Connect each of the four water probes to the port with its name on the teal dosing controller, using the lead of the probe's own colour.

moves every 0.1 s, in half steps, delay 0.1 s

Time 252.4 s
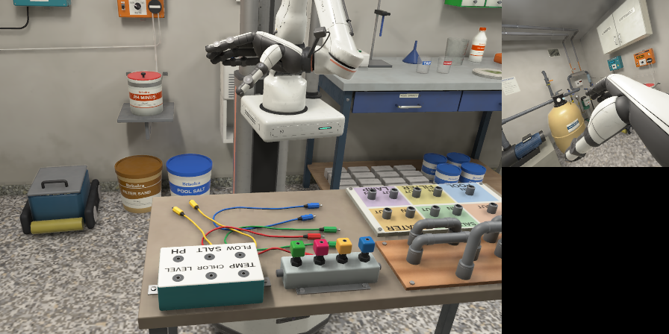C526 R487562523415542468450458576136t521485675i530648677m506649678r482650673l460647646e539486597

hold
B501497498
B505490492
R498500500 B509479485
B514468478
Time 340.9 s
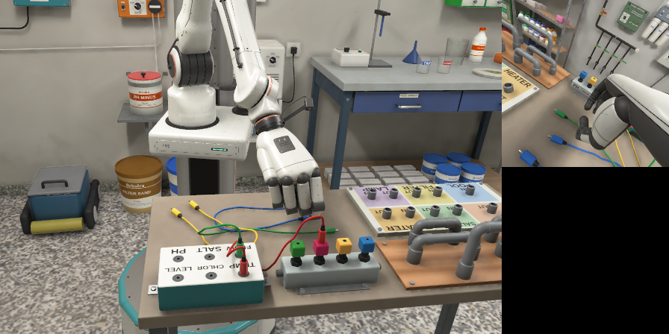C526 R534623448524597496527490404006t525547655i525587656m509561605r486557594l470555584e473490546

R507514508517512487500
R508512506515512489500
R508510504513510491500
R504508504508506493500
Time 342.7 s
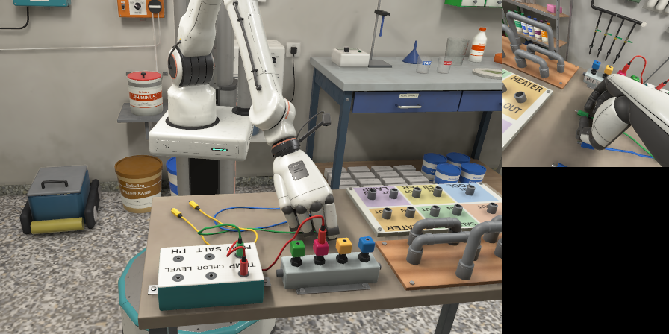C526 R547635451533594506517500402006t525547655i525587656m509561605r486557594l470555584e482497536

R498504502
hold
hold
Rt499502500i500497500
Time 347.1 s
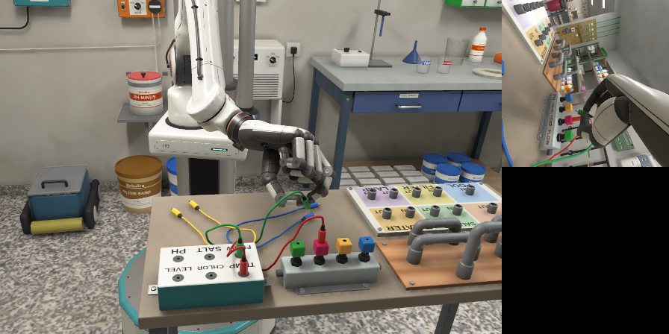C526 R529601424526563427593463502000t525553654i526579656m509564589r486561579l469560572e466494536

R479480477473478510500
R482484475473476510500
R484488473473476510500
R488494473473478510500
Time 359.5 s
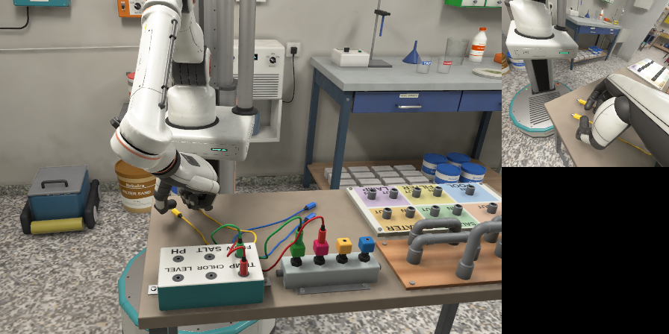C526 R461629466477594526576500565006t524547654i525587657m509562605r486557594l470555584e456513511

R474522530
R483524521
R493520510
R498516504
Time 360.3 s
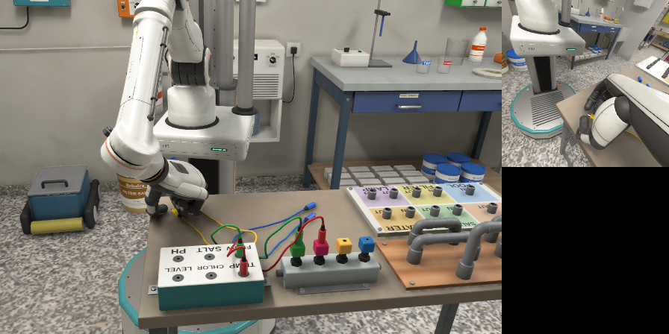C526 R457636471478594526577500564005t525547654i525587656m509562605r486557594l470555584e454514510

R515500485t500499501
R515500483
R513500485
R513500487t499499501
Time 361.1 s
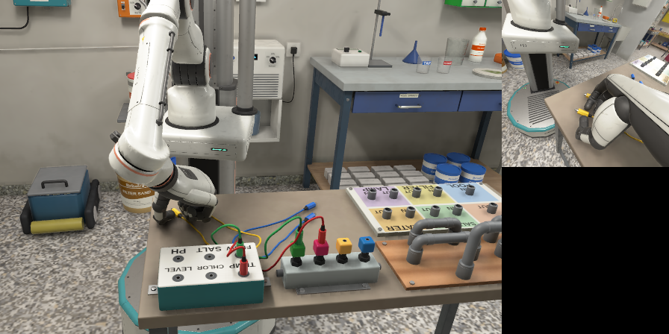C526 R463636464478594526577500564006t525547655i525586657m509562605r486557594l470555584e457518507

R496502506t499502500i500497500
R496502506t500505500i501495500
Ri501495500
Ri500495500
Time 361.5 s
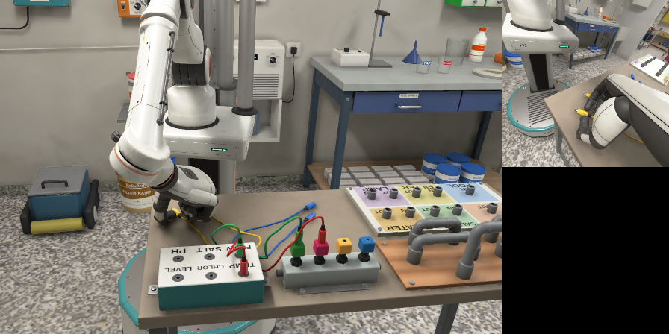C526 R462636465478594526577500564001t524550654i526583657m509562605r486557594l470555584e456517507

Rt500498500i500499500
Rt501505497i501494496m500500498r500500498l501501499
Rt502512494i503488493m500499495r500500496l501501496
Rt502517492i503484491r500500496
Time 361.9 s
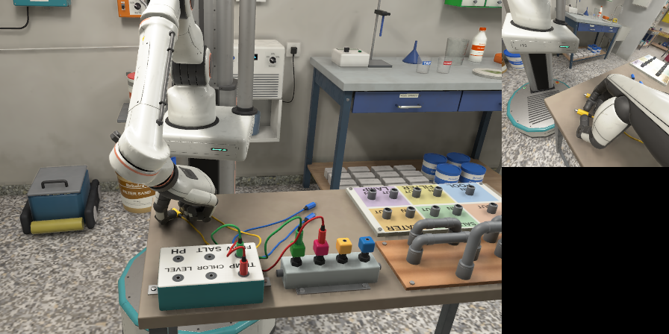C526 R462636465478594526577500564000t525551654i526581656m509562604r486557593l470556583e456518507

Rt502514493i502487493m500500495r500500496l501501496
Rt501510496i501491496m500500495r500500496l501501497
Rt501507498i501495499r500500496l501501497
Ri501494498m500500496r500501496l500501497
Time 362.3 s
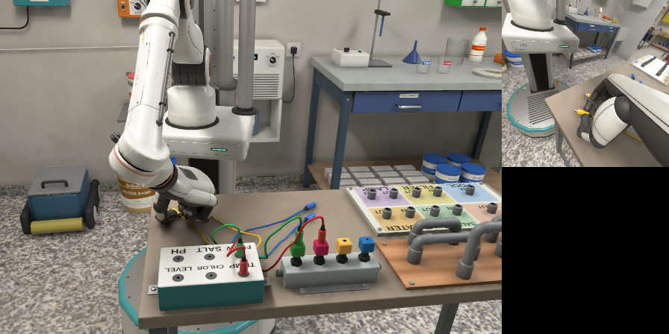C526 R462636465478594526577500564000t524552653i526579655m509561597r486557587l470557578e456517507

Rt501509496i501492496m500500496r500501496l500501497
R500496502t502511495i502489495m500500496r499501496l500501497
R500480502t502513494i502488494m500501496r499501496l500501497
R500458500498500498500i502489494
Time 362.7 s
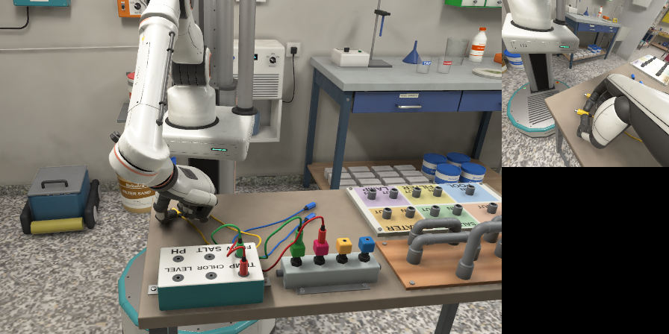C526 R462636465478594526577500564000t524552654i526579656m509561592r486558582l470558574e456517508

R503442488493500492500t501508497i501493497m500501497r500501497l499501498
R505438476487500485500m500502498r500502498
R506452468479500479500t502510496i502492496
R508470466476500474500t502512494i502490494r499502499l501500500
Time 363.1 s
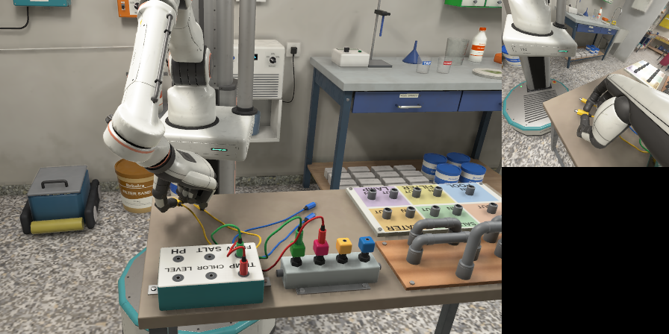C526 R464624461485597519576499564000t524552654i526579656m509563588r486560579l468560572e455510513

R508480462474500474500t502514493i502488493
R511480459472498474500t502509495i501492496
R513478457472498472500t502507497i501495498
R513478455474500472500r500501500
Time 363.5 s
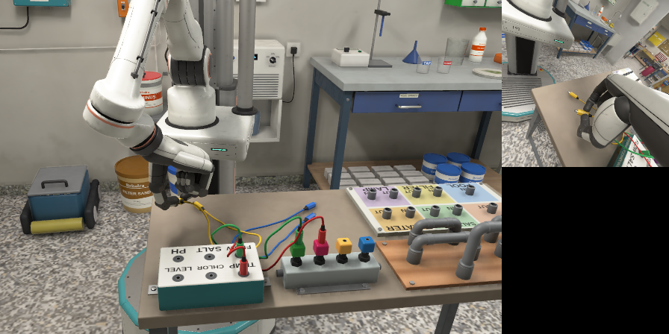C526 R467620451504600499576498565000t524552654i526579656m509564588r485561579l469560572e451507517

R513480451474500472500t501507497i501494497
R513480451472500474500
R513478449472500474500
R513478451472500472500
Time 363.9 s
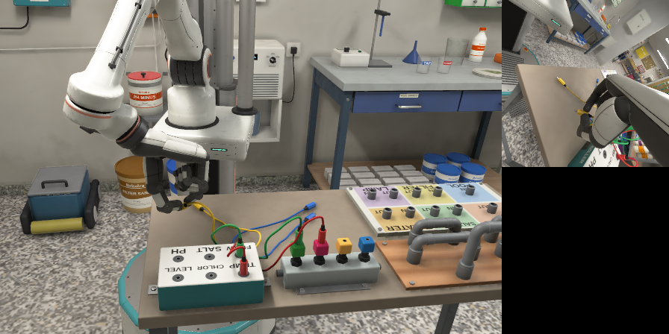C526 R471615438524595479575496566000t525552654i526579656m509564588r486561579l469560572e448507517

R515478447472500472500t502509495i502492496
R515478445472500472500t502511495i502490495
R516476443472500472500t501507497i501494497
R518476441472500472500t501508496i501493496
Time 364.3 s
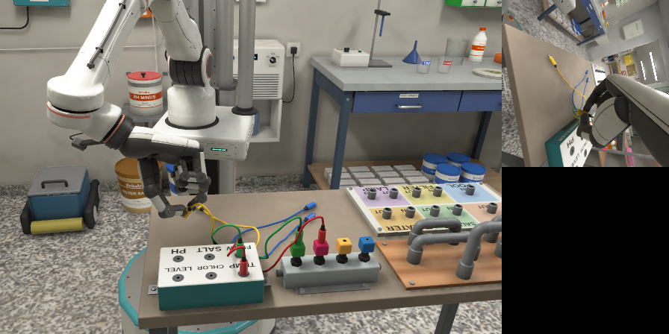C526 R475610425542582461574494567000t525553654i526579656m509564588r486561579l469560572e445510515

R520474437472500472500t501510495i501491495
R520478435472500472500t502512494i502489494
R522484437472500472500t502514493i502488493
R524494439472500472500t502516492i503486492
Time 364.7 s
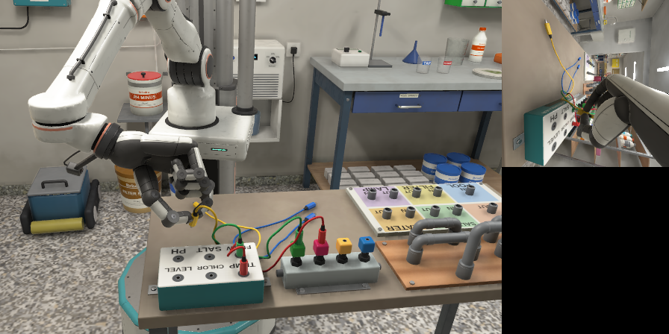C526 R481604410557562446572493569000t525553654i526579656m509564588r486561579l469560572e443517509

R526510443472500474500i503485492
R525524451474500474500t502518491i503484491
R522530467477500479500
R515528481483500485500i503483491
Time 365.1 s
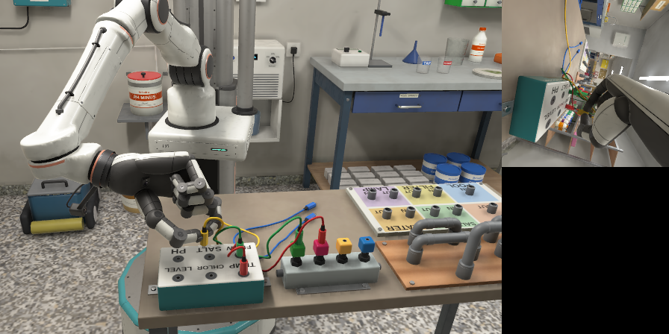C526 R487606398567539437570493571000t524553654i526579656m509564588r486561579l469560572e441530501

R508516493t502516493i503484492
R502504500498502498500t501511495i502488494r500501499
Rt501508497i502491496m500501499l500500499
Rr500500499
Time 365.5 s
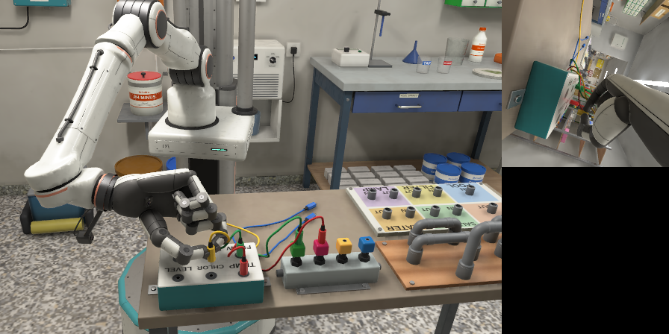C526 R488609396569532435570494571000t524553654i526579657m509564588r486562579l469560572e441532500

Rm500500501l501500500
Rt501509496
R500502502
R500508502
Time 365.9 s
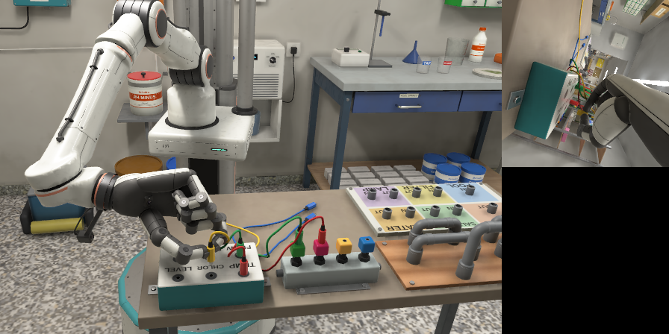C526 R488609396568532435570494571000t524552655i527579657m509564589r486562578l469560571e441532500

R500514502502500498500
R500514500
R500512500
R500510500500500498500
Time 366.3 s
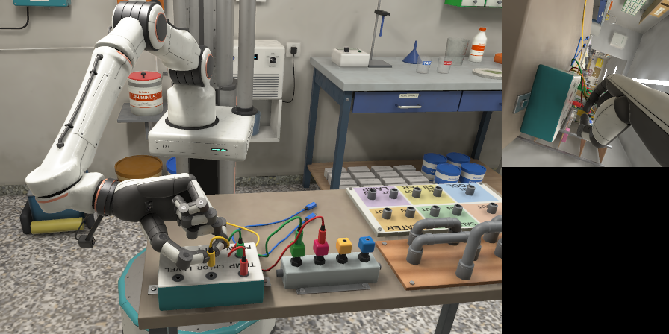C526 R488612396569533435570492571000t524552655i527579657m509564589r486562578l469560571e441535498

R500510500
R500508500
R500506502
R500506504
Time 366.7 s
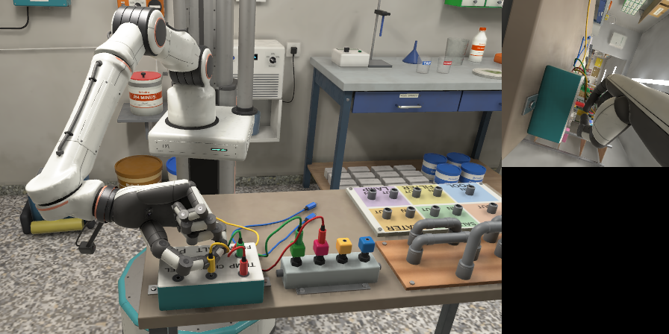C526 R488614395569532435570492571000t524552655i527579657m509564589r486562578l469560571e441536498

R500506504
R500506502
R500506502t502511495i502490495r500500501
R500506502t502513494i502488493
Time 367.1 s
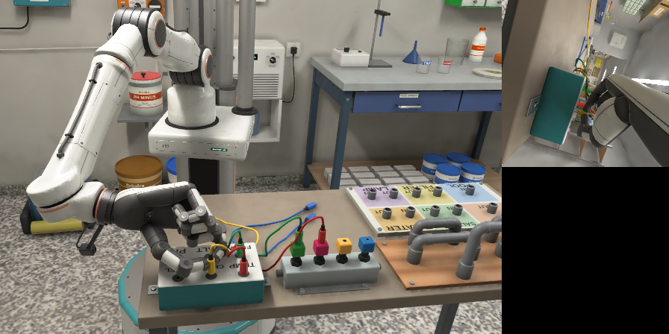C526 R488615395569532435570492571000t524553655i527579657m509564589r486562578l469560571e441537497

R500508502t502514493i502486492
Rt503516492i502484491
Rt503518491i503483490
R502508502t504519490i504482489
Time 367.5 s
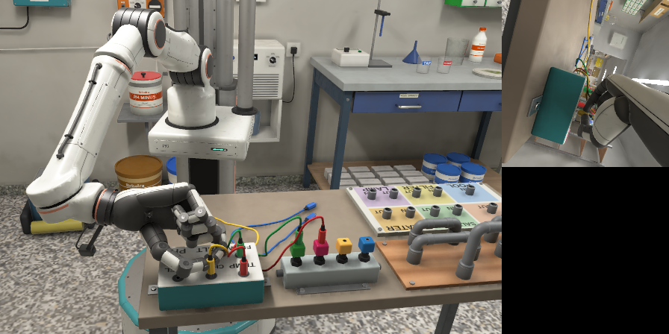C526 R488615395569532435570492571000t523553654i526579657m509564589r486561579l469560572e440537497

hold
R496504500500500500500
hold
hold
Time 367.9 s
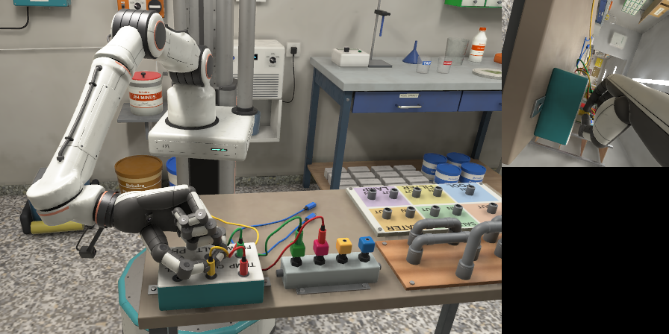C526 R488616395569532436570491571000t522554654i526579657m509564589r486561579l469560572e440538497

hold
R500504502
R502508502
R502512502
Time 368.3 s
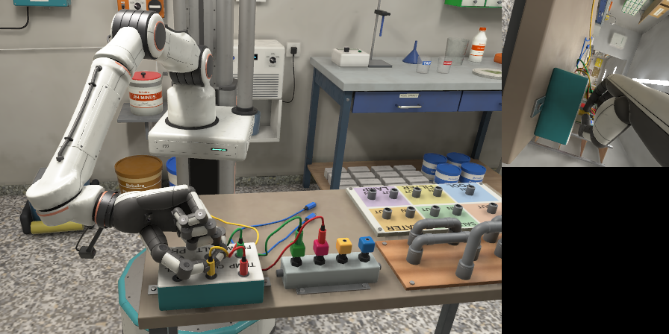C526 R488616395569532435570492571000t522554654i526579657m509564589r486561579l469560572e440538497

R500516502502500500500
R500518502
R502518502502500498500
R502516502502500498500
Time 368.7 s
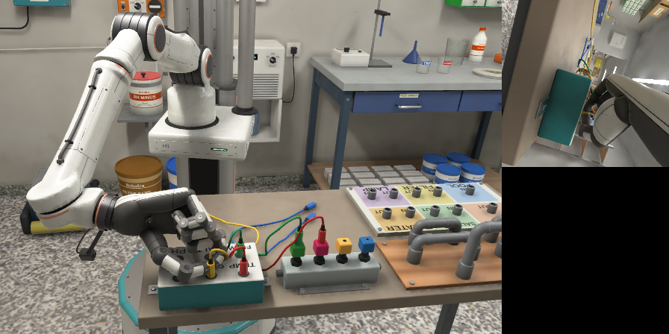C526 R488618395569533436570491571000t521554654i526580657m509564589r486561579l469560572e440539496

R500520502504500500500
hold
hold
R502510504498500500500
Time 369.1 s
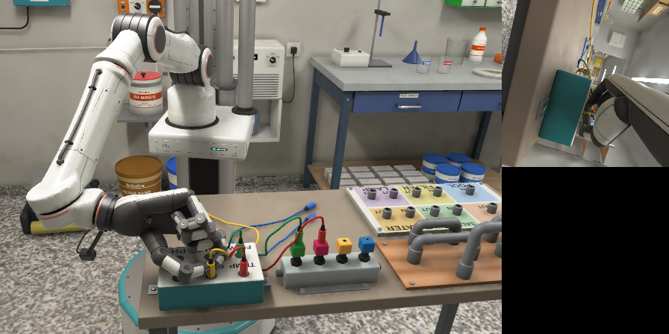C526 R488618395569534436570490571000t520554654i526580657m509564589r486561579l469560572e440540496

R502502504496500500500
R502496504494500500500
R502490504494500500500
R502488504
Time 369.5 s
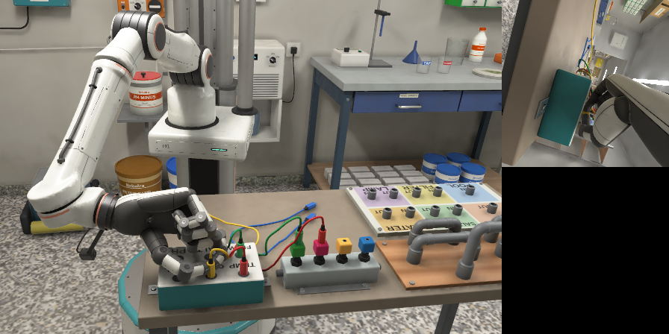C526 R488618395569532435570493571000t522554654i526579657m509564589r486561579l469560572e440538497

R500490504498500500500
hold
hold
R500494502t504517492i504484491m500499501r500499501l501499501
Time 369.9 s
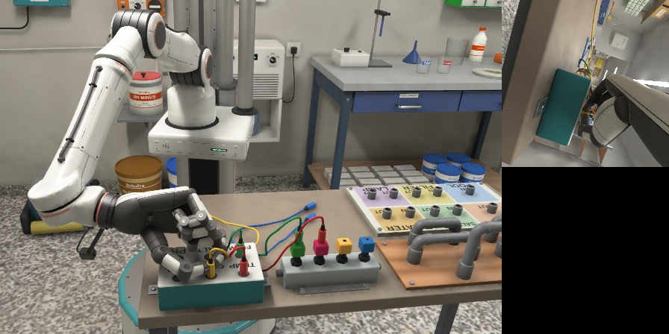C526 R488617395569532435570493571000t523553654i526579657m509564589r486561579l469560572e440537497

R500496502t503508496i502493495m500497505r500499502l502497503
Rt501497499i497503498m500499508r500498507l502496507
Rt499493500i492507498m500498512r500497508l501498511
Rt501493500i496508500m500499510r500498506l500499509
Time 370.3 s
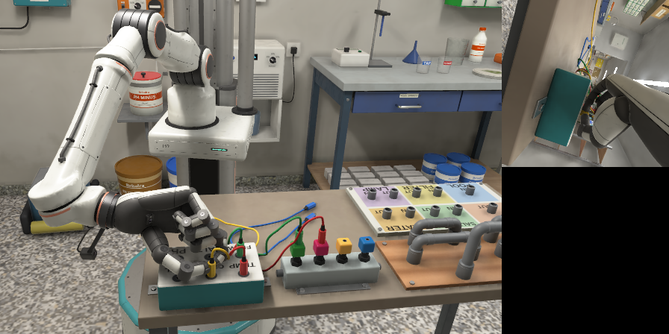C526 R488617396569531435570493571000t524551654i527582656m509562598r486559586l470555579e441538497

R500498502i497507501m500500508l500501504
Rt500499500m500501503r500500503l500500502
hold
Rr500500503
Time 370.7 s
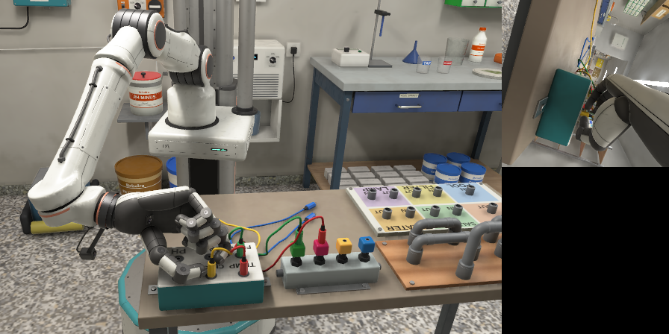C526 R488617396569531435570493571008t524546654i525589657m509562605r486558591l469556584e440538497

R496494506i499500500r500500503
R485488517i499499500r500499502
R470480532
R457472553504500502500i499498500
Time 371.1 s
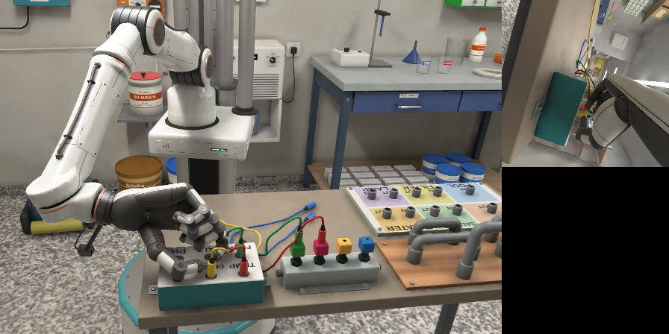C526 R485615399569531435570493571007t524547654i525589657m509562605r486557593l470555585e439534499

R456470563507500508500i500498500
R474478559515500517500
R495490548525498524500
R506498538528498526500
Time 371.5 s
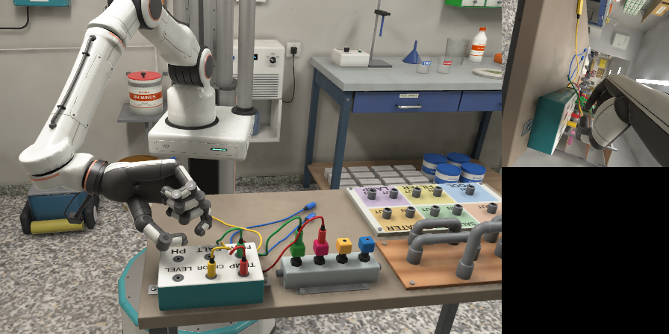C526 R479612411565545438571493570006t524547654i525587657m509562605r486557593l470555585e439521507

R506500536528500526500
R508500537526500526500
R510498539526500526500
R510498539526500526500
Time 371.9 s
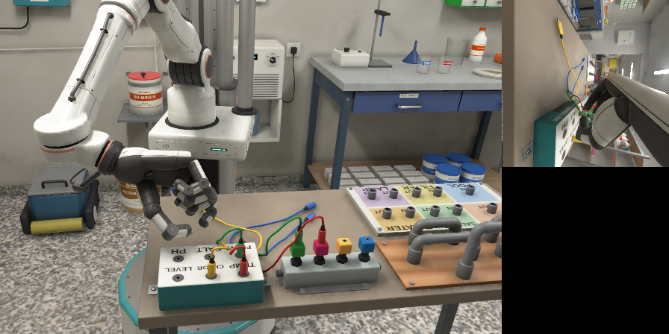C526 R480613419554568450573493568006t524547654i525587657m509562605r486557593l470555585e443514512

R509500541526500528500
R509502541526500528500
R511500543526500526500
R509500543527500524500
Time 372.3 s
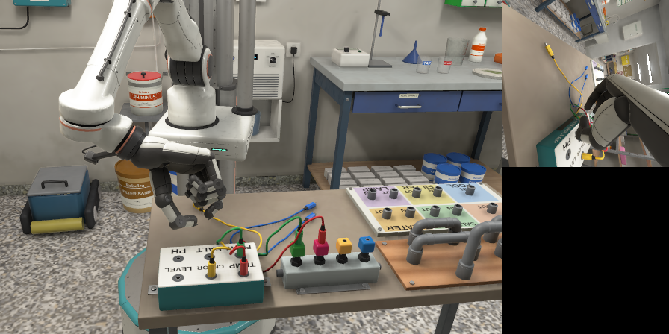C526 R481615429538585465574495567006t524547654i525587657m509562605r486557593l470555585e449509515

R509502545526500526500
R509502545526500526500
R509502547526500526500
R509502551526500526500
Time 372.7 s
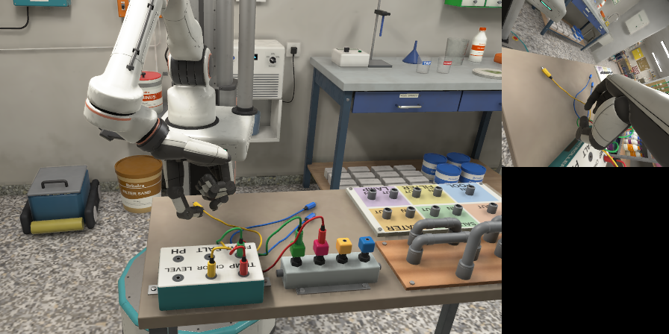C526 R483616439520596483575496566006t524547654i525587657m509562605r486557593l470555585e454507517

R509504553526500526500
R507506553526500526500
R507508555526500526500
R503512552527500524500
